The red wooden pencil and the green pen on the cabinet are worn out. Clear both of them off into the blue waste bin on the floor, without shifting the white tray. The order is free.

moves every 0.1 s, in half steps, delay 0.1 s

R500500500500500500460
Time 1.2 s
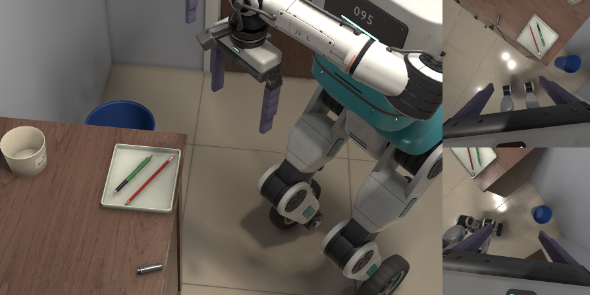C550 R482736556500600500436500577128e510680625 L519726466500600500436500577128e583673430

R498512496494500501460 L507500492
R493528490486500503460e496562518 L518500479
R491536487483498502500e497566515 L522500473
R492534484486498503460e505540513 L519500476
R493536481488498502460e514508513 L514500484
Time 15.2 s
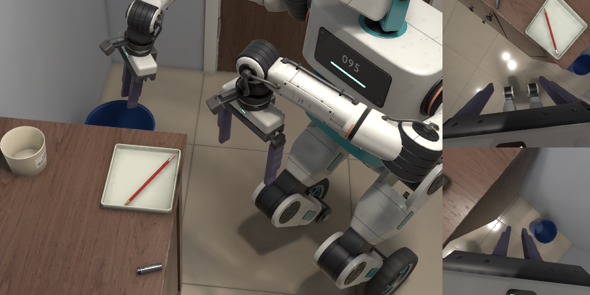C550 R455792533483598499453492588029e491748604 L523758460500600500436500577128e588705424

R521432415501480493500e466460421
R522436412501480493500e471446418
R522442408503478492500e477438417
R523448405501478493500e487434414 Le500496500
R524458399501480493500e496430414
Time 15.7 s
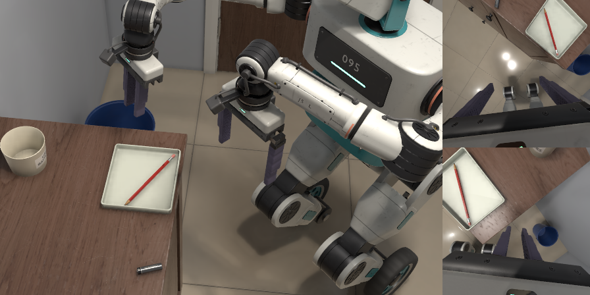C550 R462774509491600499436495577029e482737580 L523757460500600500436500577128e588705424

R525472397501480493500e504436412
R524482395499480494500e510448407
R524496395499480494500e515470404
R523508398500482496500e520490399
R521522410500484496500e522502416
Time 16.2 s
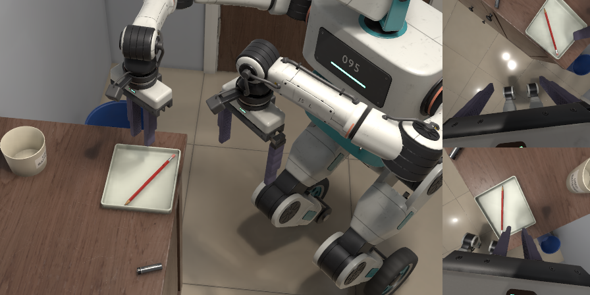C550 R469769480498600500422498563029e484721554 L523758460500600500436500577128e588705425

R517532433500488496500e519510436
R508536460
R503532480
R499518494
hold
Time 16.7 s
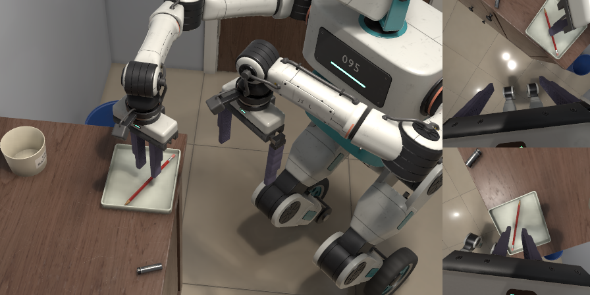C550 R473777467500600500418500557029e489724539 L523758460500600500436500577128e588705424

hold
R500502500
R500512500
R499524498
R498532496
R498534496
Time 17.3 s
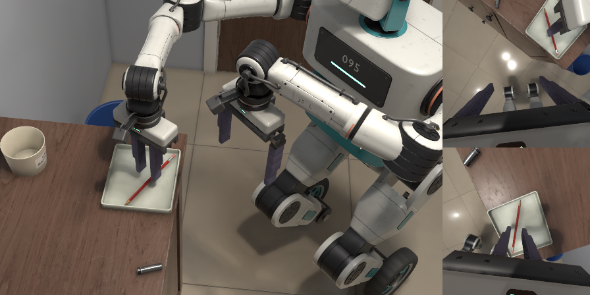C550 R472780467500600500418500558029e488725539 L523758460500600500436500577128e588705424

R500528500
R498520501
hold
hold
R500500500
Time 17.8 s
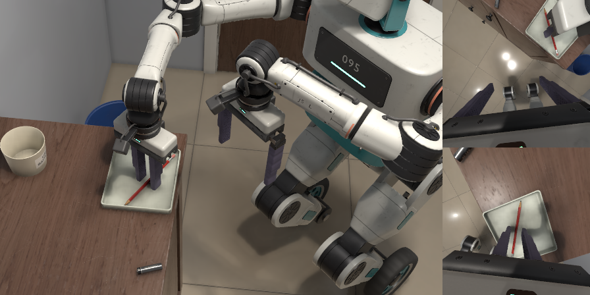C550 R472786466500600500418500557029e488729539 L523758460500600500436500577128e588705424

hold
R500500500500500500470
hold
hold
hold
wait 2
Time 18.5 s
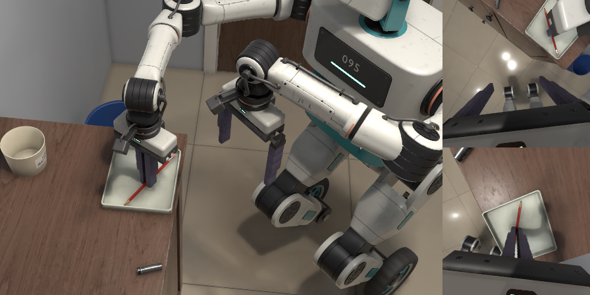C550 R472786466500600500418500557006e488729539 L523758460500600500436500577128e588705424

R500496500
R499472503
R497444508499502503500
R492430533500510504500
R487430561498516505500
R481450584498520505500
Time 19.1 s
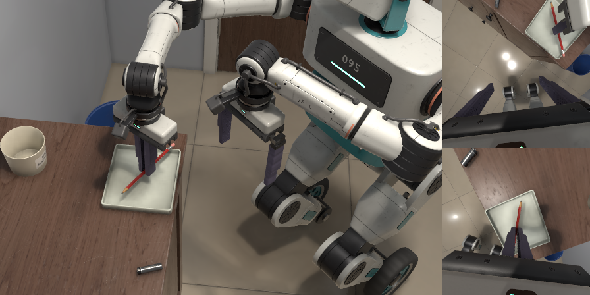C550 R471776470498600500420499560007e487724542 L524758460500600500436500577128e588705424

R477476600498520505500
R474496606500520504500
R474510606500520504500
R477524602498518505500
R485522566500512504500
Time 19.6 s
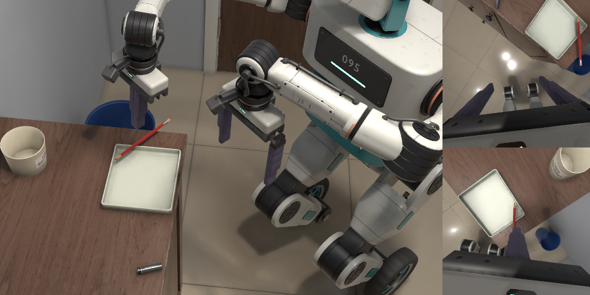C550 R464770496492600498433496574000e482723569 L523758460500600500436500577128e588705424

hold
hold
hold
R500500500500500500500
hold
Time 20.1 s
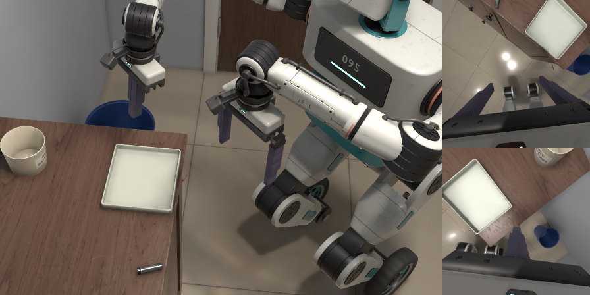C550 R462773505490599498437495578000e482725577 L523758460500600500436500577128e588705424

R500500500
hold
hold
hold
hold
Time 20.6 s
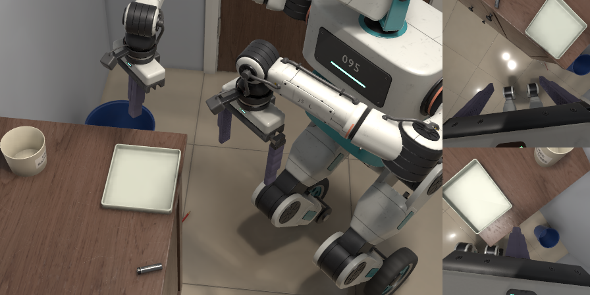C550 R462773505489599498437495578000e482725577 L523758460500600500436500577128e588705424

hold
R497500529500498500540
R496502561500498500540
R493502587497496499540
R494506600499494498540
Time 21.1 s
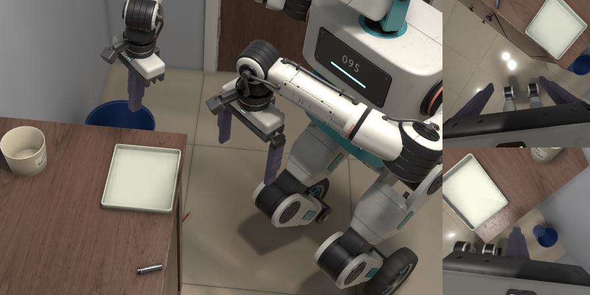C550 R462773511489599498437495577000e483726583 L523758460500600500436500577128e588705424

R496518606500494500540
R502532600500494500540
R511556587500494500540
R521578570499494498540
R527590556499494498540
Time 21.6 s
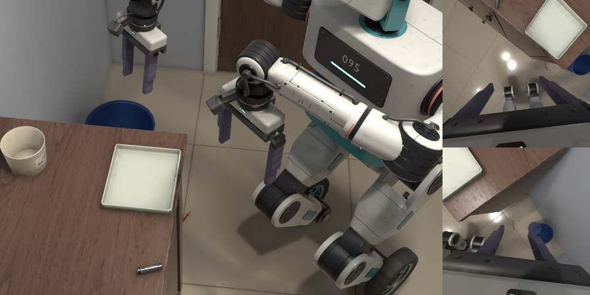C550 R461781538489599496432496574077e492732610 L523758460500600500436500577128e588705424

R530594545500494500531
R533598537500494500500
R533600533499494498500
R533602528499494498500
R534602525500494500500
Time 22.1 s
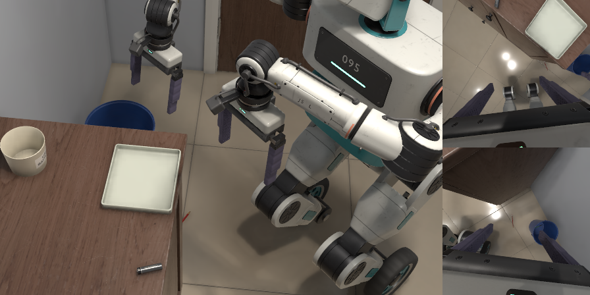C550 R469807551490599495428497569128e504737624 L523758460500600500436500577128e588705424

R534602523500494500500
R535602520497494499500
R533602521497494499500
R534602523498494501500
R536602522498494501500
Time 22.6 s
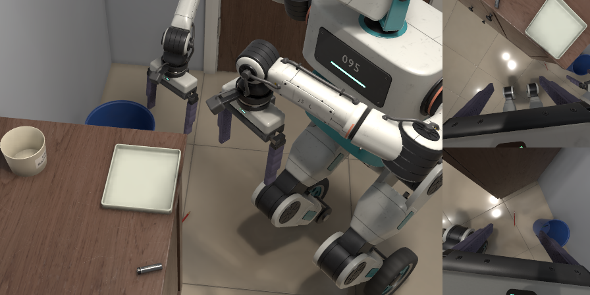C550 R479836557491599493424498565128e506738626 L523758460500600500436500577128e588705424

R536602522500494500500
R533602521500494500500
R533602521498494501500e473528469
R533602521497494499500
R528600519498494501500
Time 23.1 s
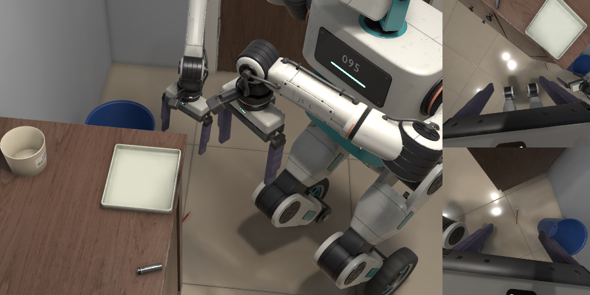C550 R489865563492599492420498560128e501745621 L523758460500600500436500577128e588705424

R532604522500494500500
R529604517500494500500
R526604516500494500500
R523606513497494499500
R519606510497494499500e522584468
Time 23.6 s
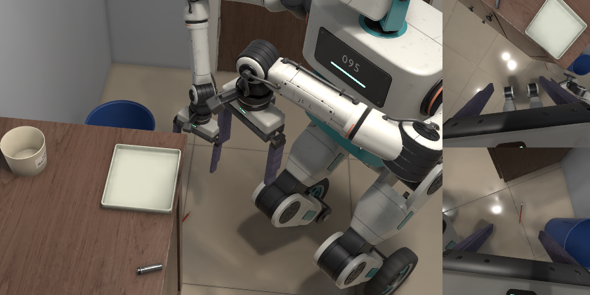C550 R496895568492599491417499555128e497761609 L523758460500600500436500577128e588705424

R515606508498494501500e538590473
R511602508501494502500e544588472
R505598504500494500500e546584463
R502588504e543574453
R500574504e536562443
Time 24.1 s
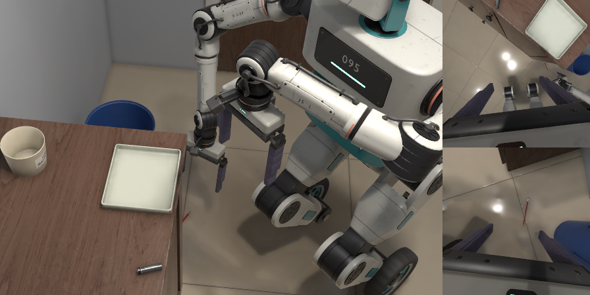C550 R500924570494599488414501550128e506785599 L523758460500600500436500577128e588705424

R496556502
R493540499
R493520499501500502500
hold
hold
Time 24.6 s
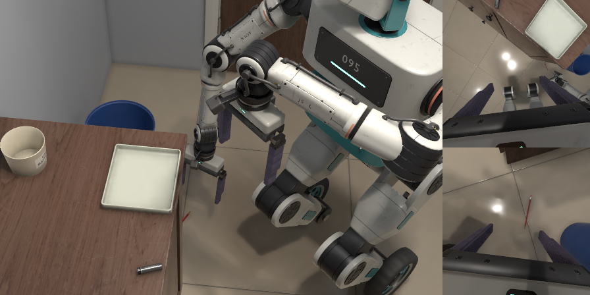C550 R500938570494599488413501550128e513797586 L523758460500600500436500577128e588705424

hold
R500504500 L500504500
R500512500e502512504 L500512500e500514500
R500526500e499526507 L500526500e500528500
R499538503e499538503 L500538500e500538500
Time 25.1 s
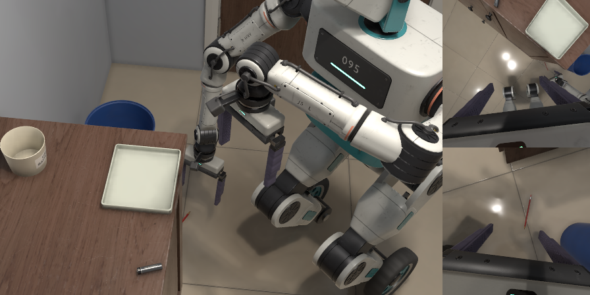C550 R500940571494599489414500550128e514798585 L524760460500600500436500577128e588706424

R500548500e504548487 L500546500e499542498
R499550498e506550481 L500550500e501544497
R497544499e503544494 L500544500e500542500
R498542501e503544496 L500542500e500542500
R499540503e501540502 L500538500e500540500
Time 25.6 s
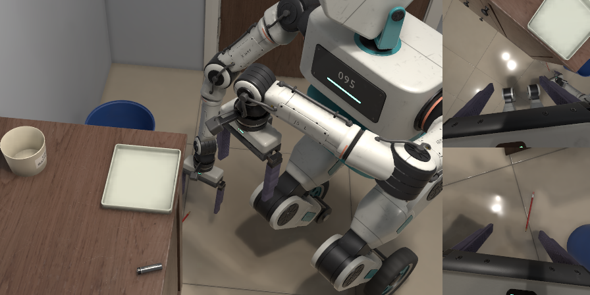C550 R500953571494599488413500550128e514810583 L524772460500600500436500577128e588718424

R500540500e500540500 L500540500e500540500
R500540500e500540500 L500540500e500540500
R499538498e499538503 L500540500e500540500
R500538500e499538503 L500538500e500538500
R501540502e500540500 L500538500e500538500
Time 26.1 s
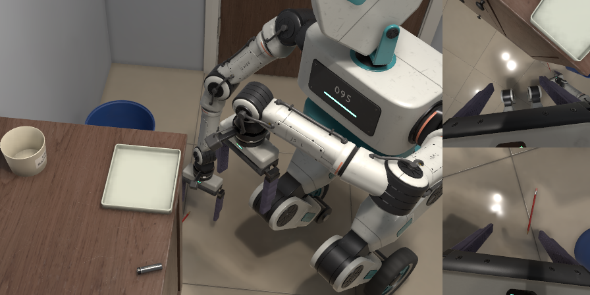C550 R500964571494599489413500550128e515821583 L524784460500600500436500577128e588729424

R500540500e498540501 L500538500e500538500
R500534500e495534512 L500534500e499538503
R500524500e491524522 L500524500e500532504
R500512500e495512516 L500512500
Re500502504 L500502500
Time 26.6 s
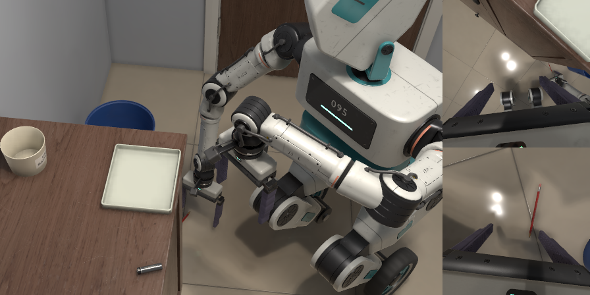C550 R500973571494599489413500550128e513831586 L523792460500600500436500577128e588739424

hold
hold
hold
R497508490
R495514482498500501500
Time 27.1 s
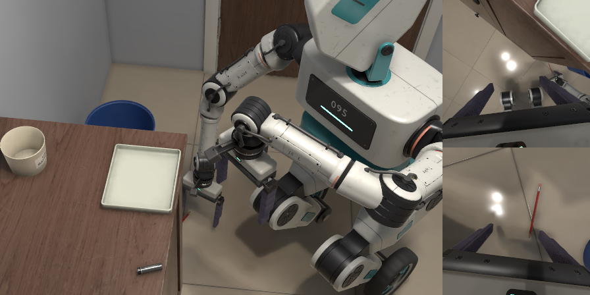C550 R500973571494599489414500550128e513831586 L523792460500600500436500577128e588740424

R498522488
R498524496
R495522496499500503500
R498518496
R505514497500500500500
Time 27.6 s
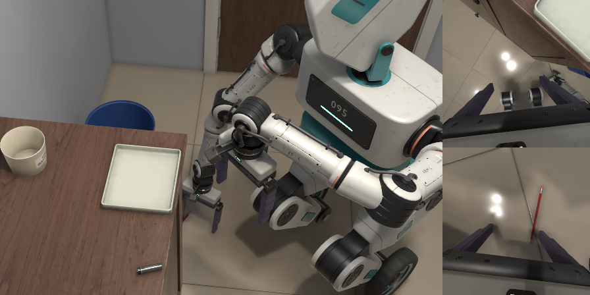C550 R500978568493599487414500550128e520838575 L523792460500600500436500577128e588740424

R503510494
R504508495
R507506496e534514500
R505504497e523510501
R504502500
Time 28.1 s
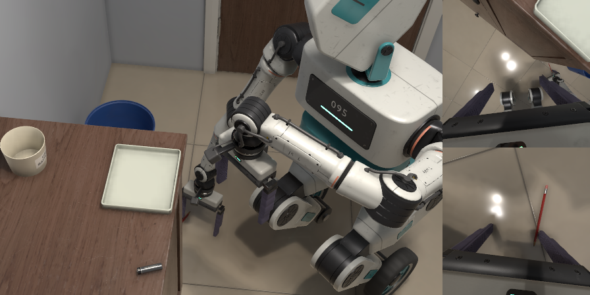C550 R501981567493599487413500550128e529842572 L523792460500600500436500577128e588740424

hold
hold
hold
hold
R499500498500506500485
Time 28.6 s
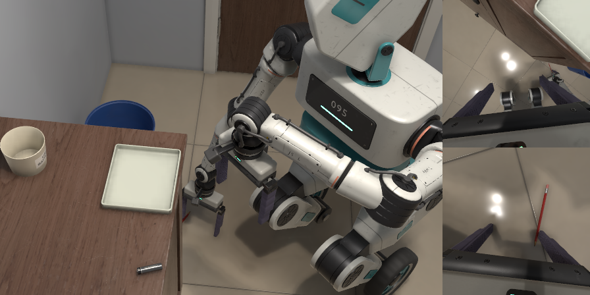C550 R501981567493599487414500550128e530843572 L523792460500600500436500577128e588740424

R497500495500514500467
R496502493500518500500
R497502495502518499460
R506504490500518496477
R509504491498518496478
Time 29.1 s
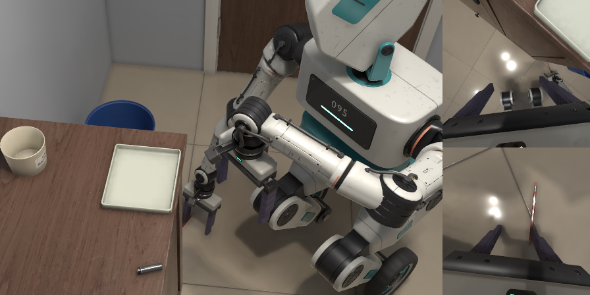C550 R499981566490599490421498562078e529842571 L524792460500600500436500577128e588740424

R510504493498518496500
R503500496499500498512
R499500498
hold
hold
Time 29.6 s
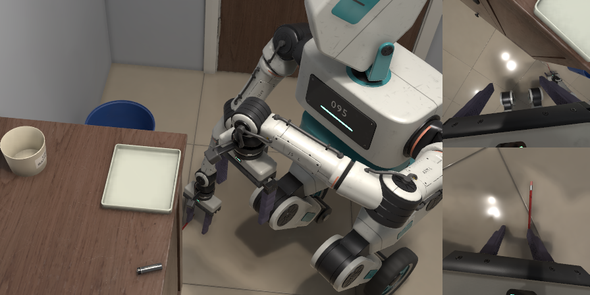C550 R499981566490599493423497564070e527842570 L524792460500600500436500577128e588740424

hold
hold
R502496508
R504490503497500499540
R510488493495498496540
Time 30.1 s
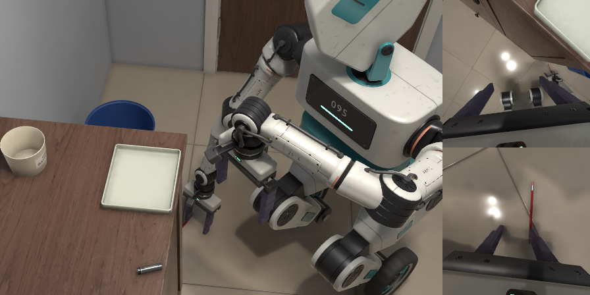C550 R499980567490599492423498564082e526841571 L523792460500600500436500577128e588740424

R514490488494496492535
R520494494494496489500
R518496495495496491500
R510500497497496495500
hold
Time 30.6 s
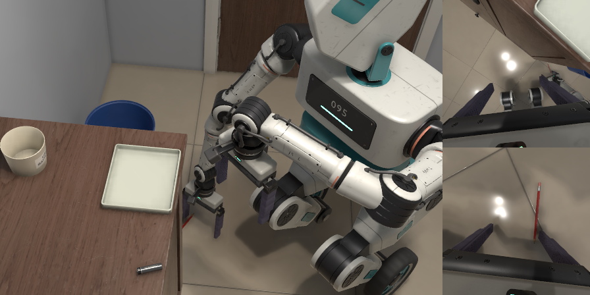C550 R503978565497599487421506561128e520838574 L523792460500600500436500577128e588740424

R502502499
hold
hold
hold
R500504500
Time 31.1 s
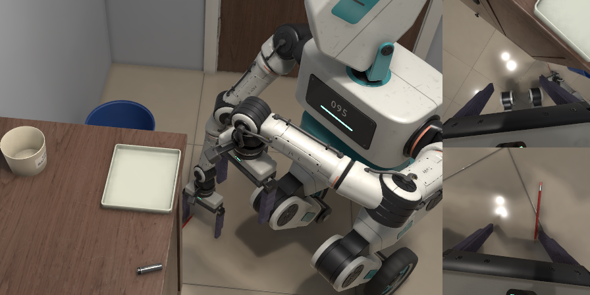C550 R503979565498599487421506561128e520838573 L523792460500600500436500577128e588740424

R500508500
R497510499499500503500
R499508498
Re537516497
R502504499
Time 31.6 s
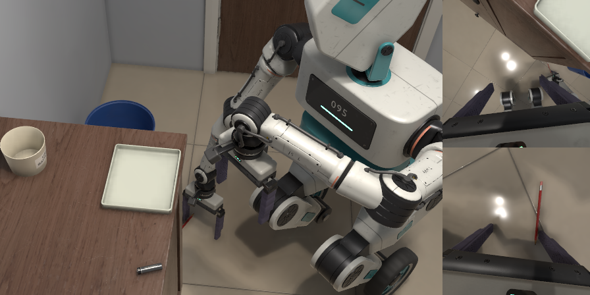C550 R503980564497599486421506561128e527841572 L523792460500600500436500577128e588740424

R504502498e524510499
R501502497e515506499
R504502498
R505502497501502497500
R506500495
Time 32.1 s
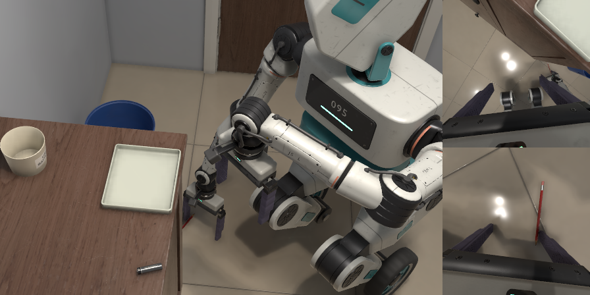C550 R504981564497599487421506561128e532844571 L523792460500600500436500577128e588740424

R504500495501502497500
R506500495501502497500
R508498494502502495500
R510498493502504495500
R508498494502504495500
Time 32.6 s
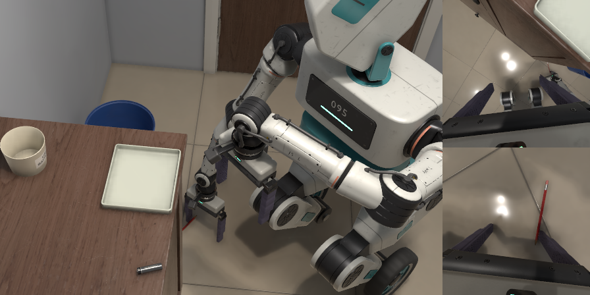C550 R506981562500599488423508563128e529842570 L523792460500600500436500577128e588740424

R508498494502502495500
R508500494500502496500
R508500494501504497500
R510500493
R509500491499502498500
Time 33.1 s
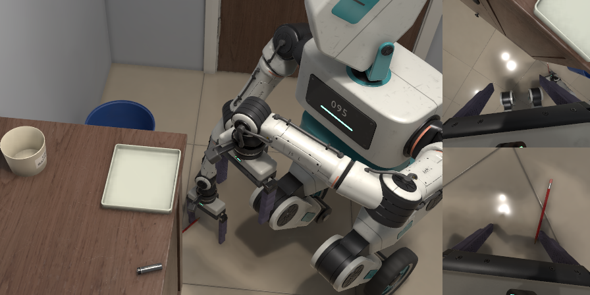C550 R508981561503599490425509566128e527841568 L523792460500600500436500577128e588740424

R510498493499504498500
R511500492
R507500492500502500500
R510500493500504500500
R508500494
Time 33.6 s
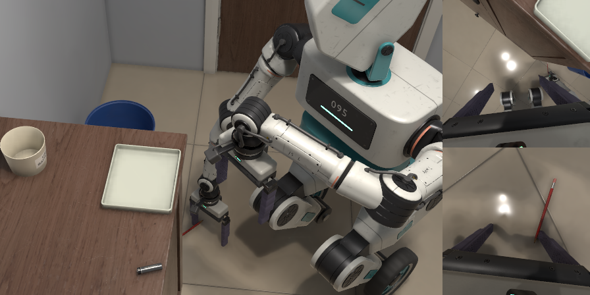C550 R511981558503599489427509568128e524840567 L523792460500600500436500577128e588740424

R508500494499502498500
R508500494499504498500
R510500493
R510500493500502500500
R510500493500504500500
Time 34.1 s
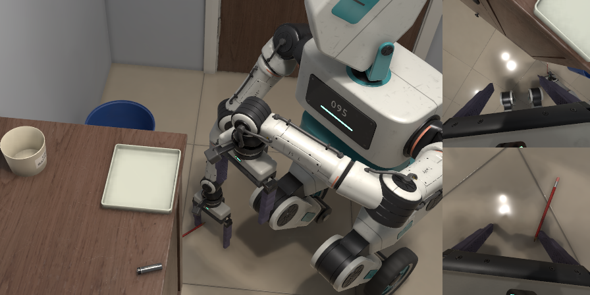C550 R513981557503599489429509570128e523839567 L523792460500600500436500577128e588740424

R506500495
R504498495
hold
hold
hold
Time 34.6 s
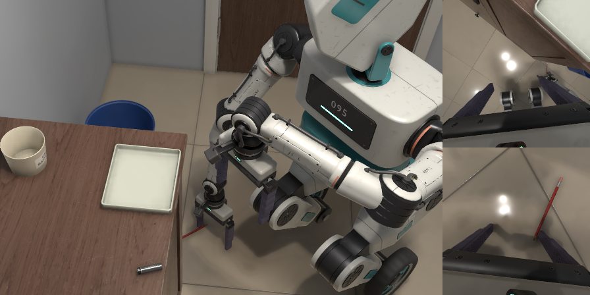C550 R514980556503599489430509571128e522839567 L523792460500600500436500577128e588740424

hold
R494500505498504501500
R487500509499506503482
R478498514501510506500
R472498515502512508460
